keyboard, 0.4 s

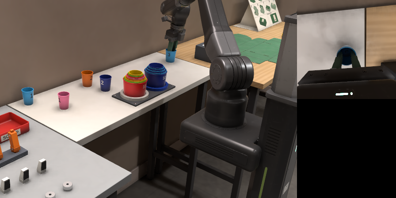R 155 625 1914, -12 99 10, 62 0 79, 25. Base. Camera 1478, 3 42 91, 100 -6 0

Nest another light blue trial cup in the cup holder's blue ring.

> a7 r55 s29 z3
